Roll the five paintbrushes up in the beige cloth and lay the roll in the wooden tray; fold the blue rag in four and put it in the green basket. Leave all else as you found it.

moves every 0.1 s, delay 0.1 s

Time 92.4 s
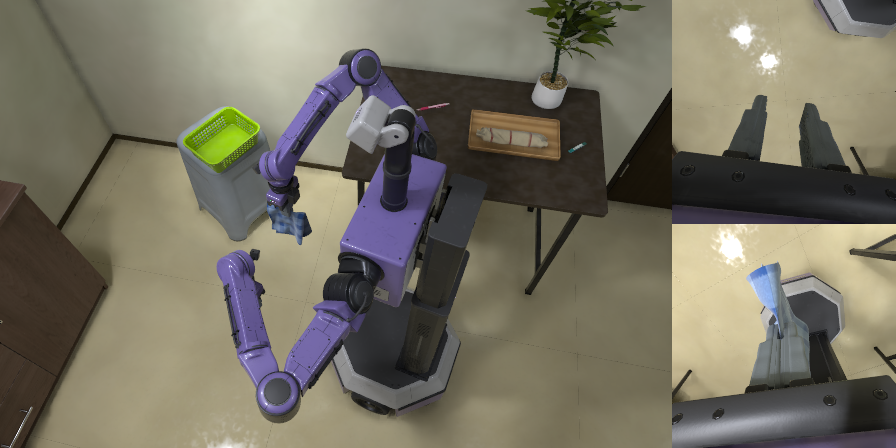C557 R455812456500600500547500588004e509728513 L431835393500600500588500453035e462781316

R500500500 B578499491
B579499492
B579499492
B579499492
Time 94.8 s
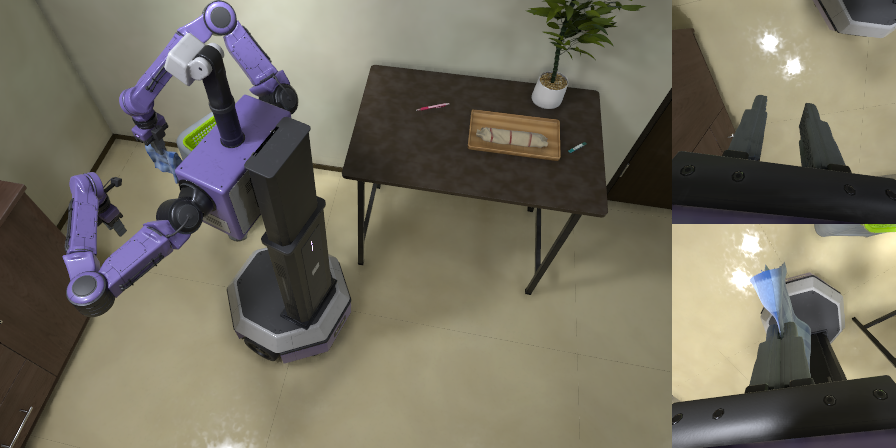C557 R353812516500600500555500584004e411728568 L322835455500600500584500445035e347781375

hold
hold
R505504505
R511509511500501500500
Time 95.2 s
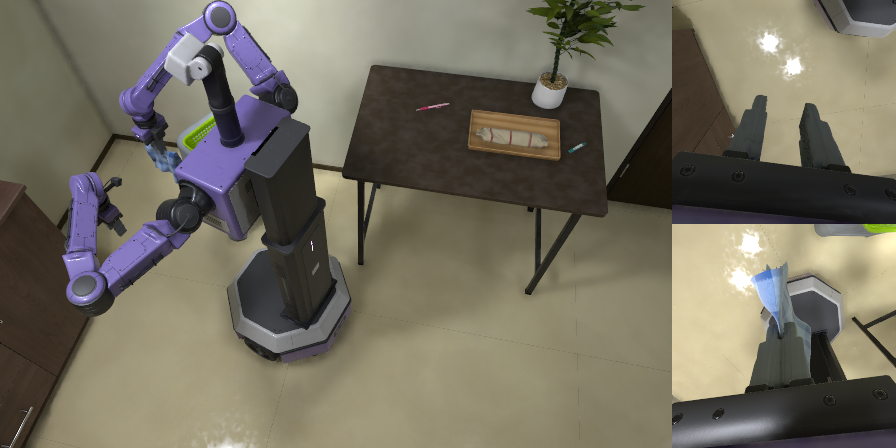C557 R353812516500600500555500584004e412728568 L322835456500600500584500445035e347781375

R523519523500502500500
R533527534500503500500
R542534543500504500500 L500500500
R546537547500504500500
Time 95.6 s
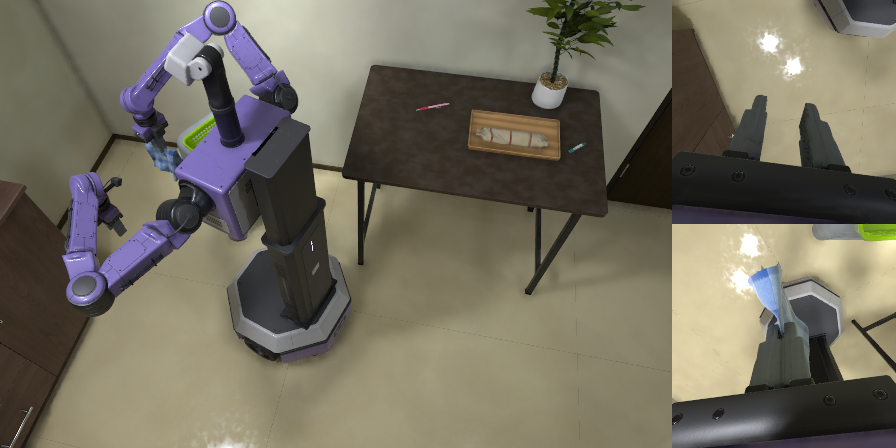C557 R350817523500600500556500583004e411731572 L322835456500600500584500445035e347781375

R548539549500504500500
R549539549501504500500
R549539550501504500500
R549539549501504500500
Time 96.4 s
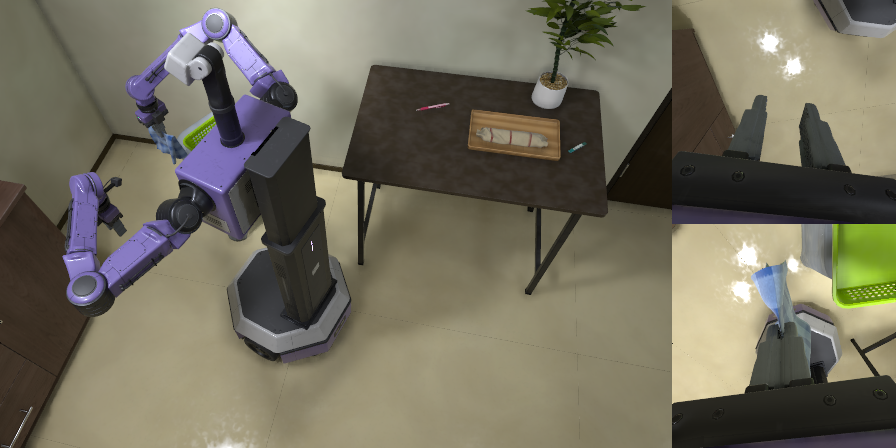C557 R334841563500600499563500578004e405749587 L322835456500600500584500445035e347781375

R530548510501501500500
R524547502
R518540498
R512529498
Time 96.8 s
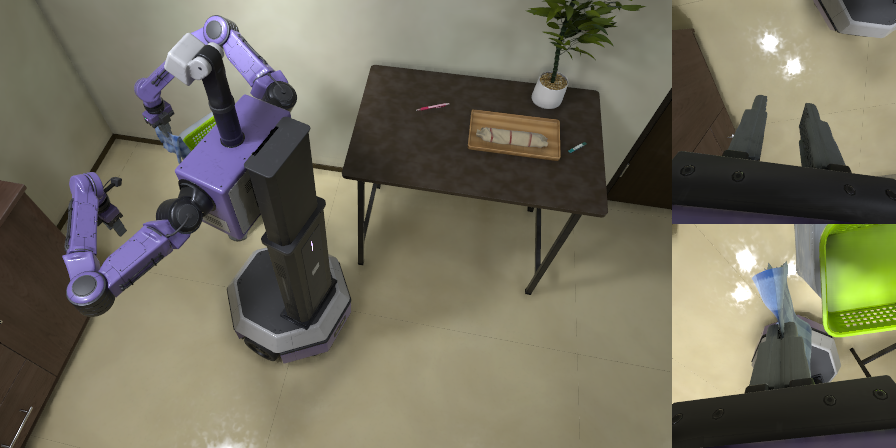C557 R334856575500600500564500577004e404758592 L322835456500600500584500445035e347781375

R507517498
hold
hold
hold
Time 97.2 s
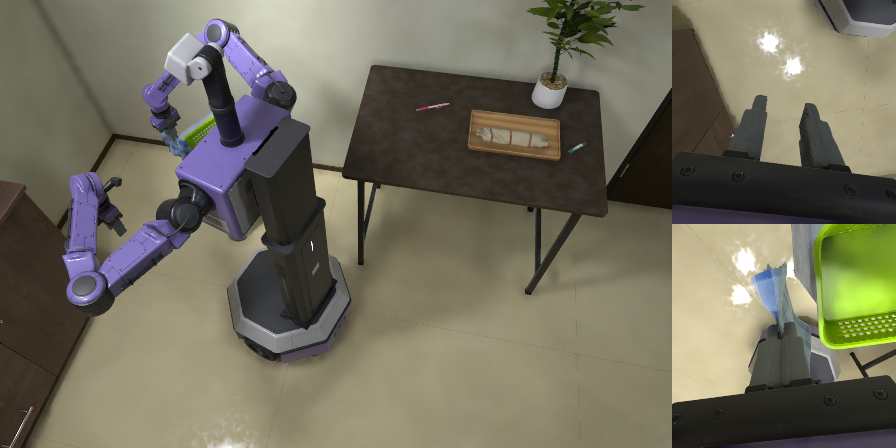C557 R335864577500600500564500577004e403762593 L322835456500600500584500445035e347781375

hold
hold
hold
hold
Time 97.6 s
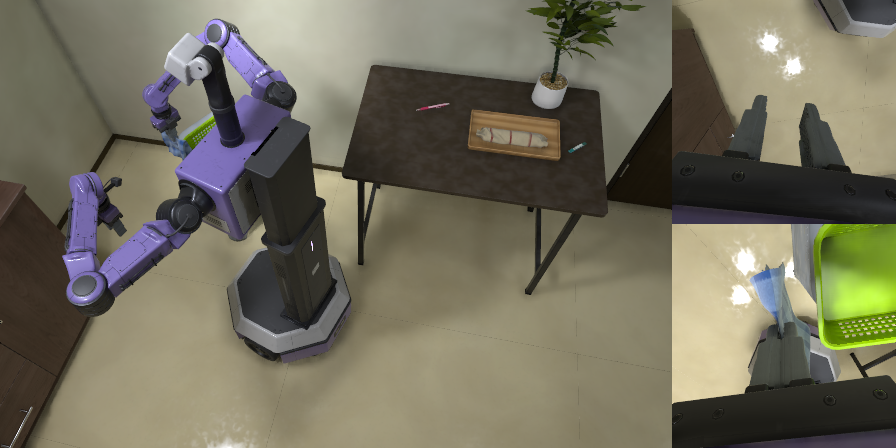C557 R336864577500600500564500577004e403762593 L322835456500600500584500445035e347781375

R503504499
R506510497
R513520493500501500500
R518529489
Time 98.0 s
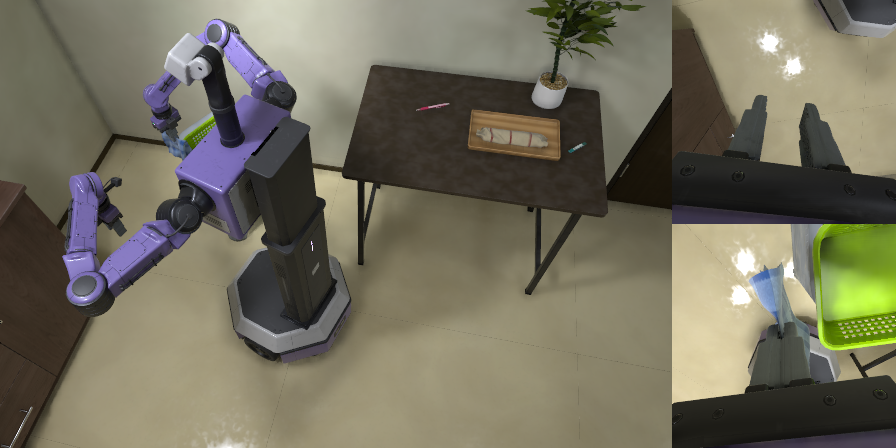C557 R336865578500600500564500577004e403762593 L322835456500600500584500445035e347781375

R523536487
R525538485500501500500e515518498
R530535485
R534531486
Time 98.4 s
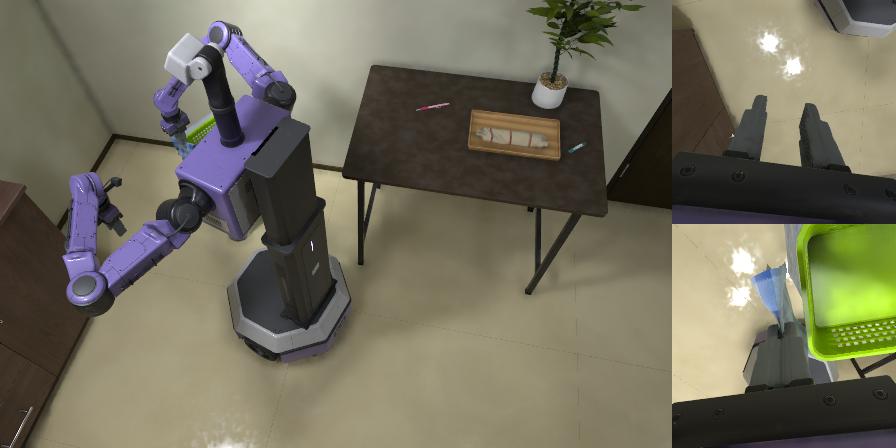C557 R342875582500600500565500576004e405766596 L322835456500600500584500445035e347781375

R537528487
R538526487
R536529488
R532532490
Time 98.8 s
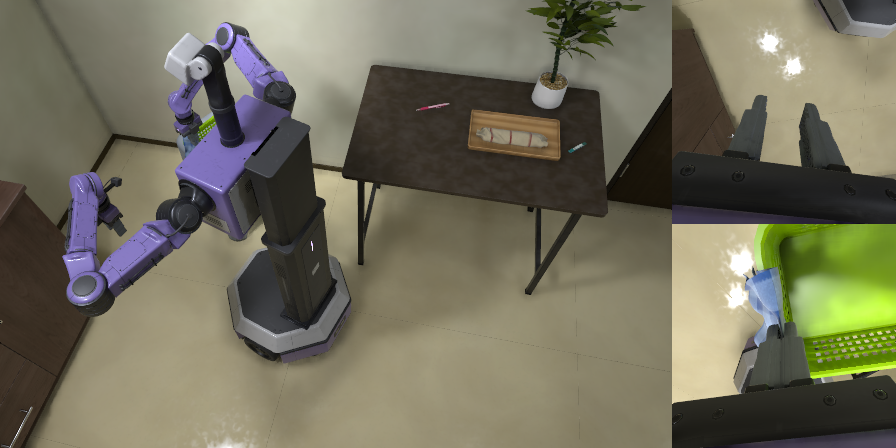C557 R350885590500600500566500576004e409771601 L322835456500600500584500445035e347781375

R528536491
R526539492
R525540493
R525539493
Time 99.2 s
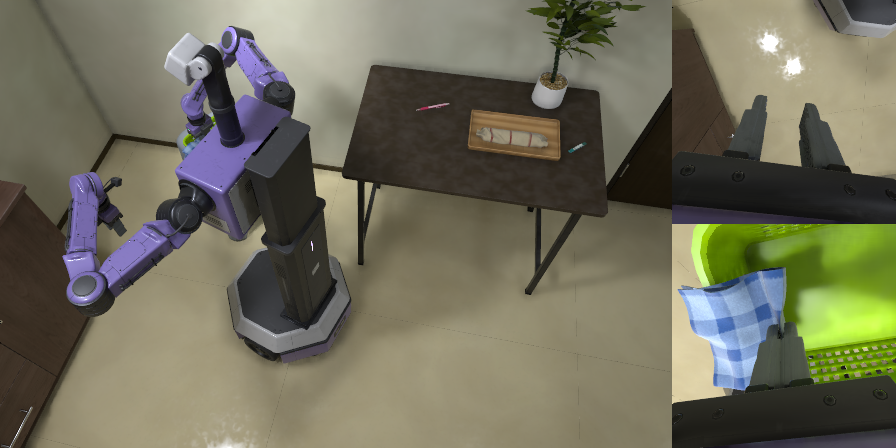C557 R357896598500600500566500576004e412777604 L322835456500600500584500445035e347781375

R527535492
R530530491e511523492
R534523489e515519489
R537517488e517515487
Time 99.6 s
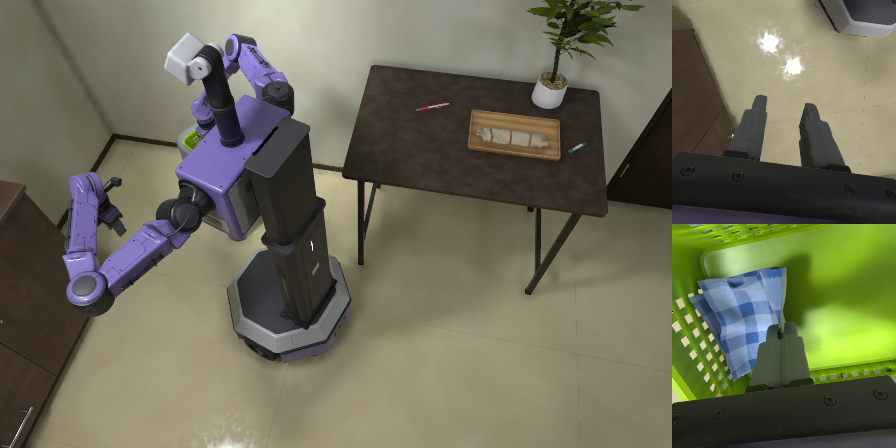C557 R363907604500600500566500575004e413785605 L322835456500600500584500445035e347781375

R538511488e518509485
R537508489e517507485
R533505490e515504486
R529504491e512505489
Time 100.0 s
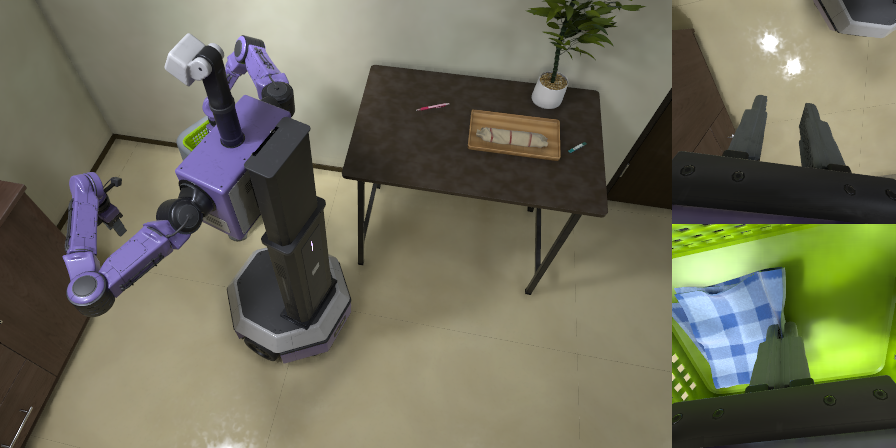C557 R371912613500600500566500576004e420789608 L322835456500600500584500445035e347782375

R522503493e510504490
R516502495
R509501497
hold
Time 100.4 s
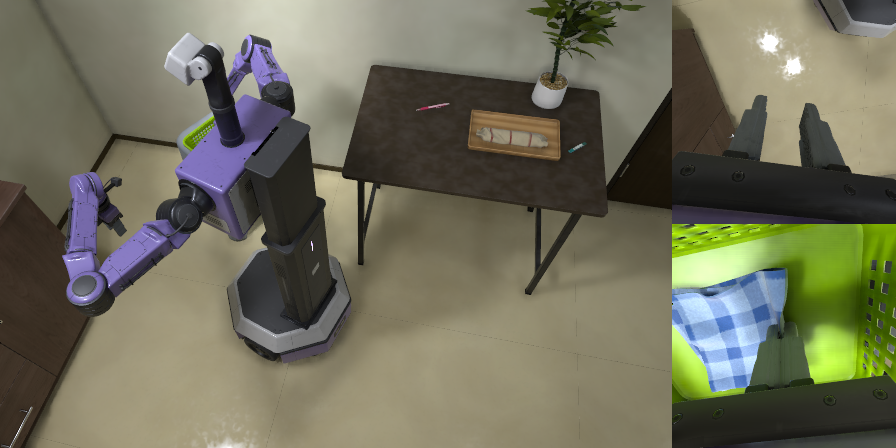C557 R376913620499600500566501576004e425790610 L322835456500600500584500445035e347781375

hold
hold
R500500500500500500518
hold
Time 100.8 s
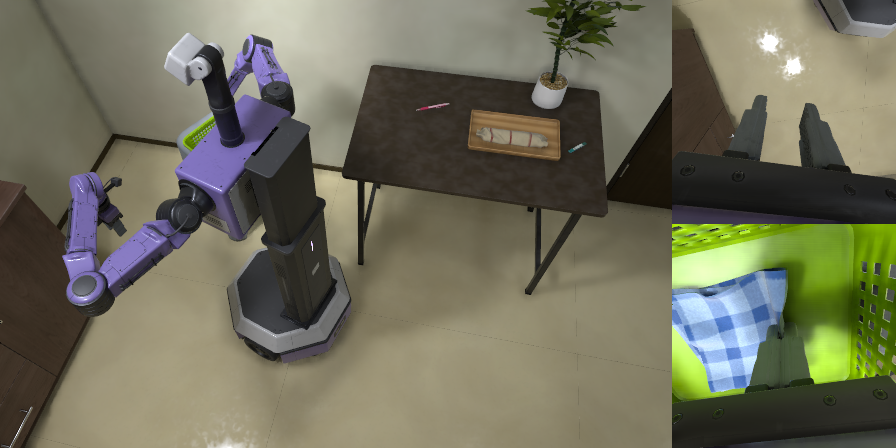C557 R377913621500600500566500576004e426790610 L322835456500600500584500445035e347781375

hold
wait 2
R503499499
R506497498
R511493497
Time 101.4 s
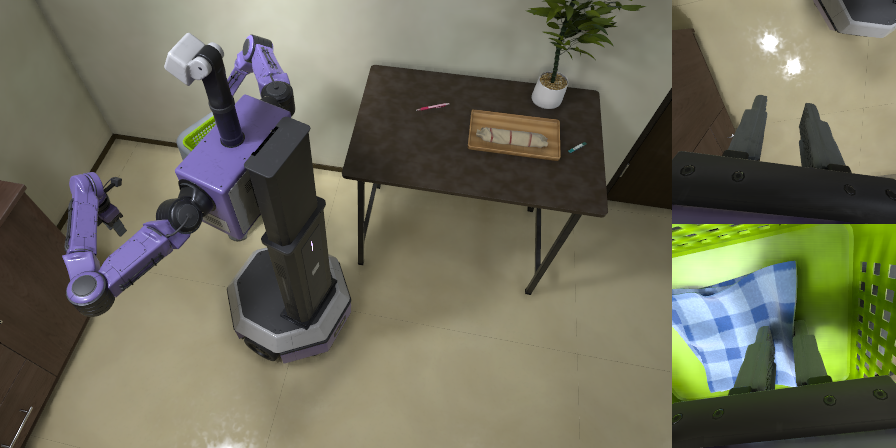C557 R377913621499600500566500576022e426790610 L322835456500600500584500445035e347781375

R514486496
R514475496
R510463497
R503449499
